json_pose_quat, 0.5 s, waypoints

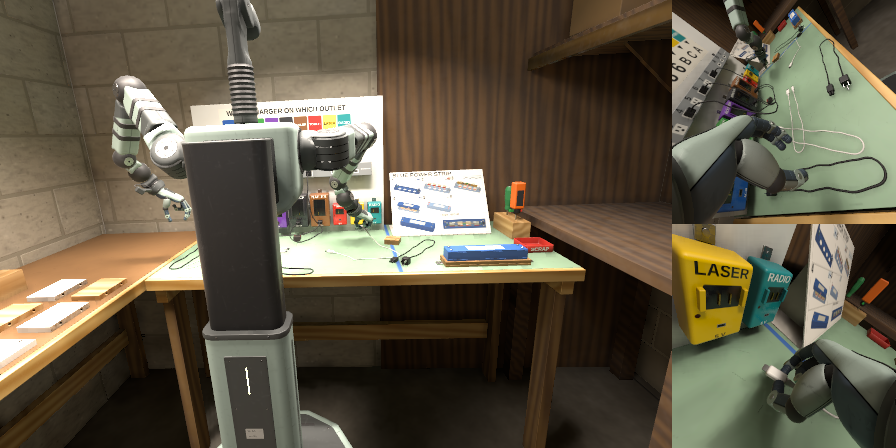R 565 -309 45, 37 11 -92, 29 -96 1, 1, tips 14 28 90, 16 47 91, 6 38 53, -9 36 47. L 335 381 175, 0 0 -100, -42 91 0, 38, tips 13 -14 104, 20 -65 105, 6 -65 105, -8 -34 55. Base. Camera -859 -273 447, 97 6 -25, 4 -100 -5
{"right": {"position": [0.565, -0.309, 0.045], "rotation": [0.025, -0.970, -0.145, -0.195], "gripper": 0.001, "thumb": [0.014, 0.028, 0.090], "index": [0.016, 0.047, 0.091], "middle": [0.006, 0.038, 0.053], "ring": [-0.009, 0.036, 0.047]}, "left": {"position": [0.335, 0.381, 0.175], "rotation": [0.001, -0.213, 0.977, 0.000], "gripper": 0.038, "thumb": [0.013, -0.014, 0.104], "index": [0.020, -0.065, 0.105], "middle": [0.006, -0.065, 0.105], "ring": [-0.008, -0.034, 0.055]}, "base": [0.000, 0.000, 0.000]}

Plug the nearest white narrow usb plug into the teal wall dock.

{"right": {"position": [0.605, -0.364, 0.058], "rotation": [0.000, -0.969, -0.007, -0.249], "gripper": 0.000, "thumb": [0.018, 0.052, 0.075], "index": [0.021, 0.026, 0.075], "ring": [-0.009, 0.036, 0.048]}, "left": {"position": [0.334, 0.381, 0.175], "rotation": [0.001, -0.212, 0.977, 0.002]}}
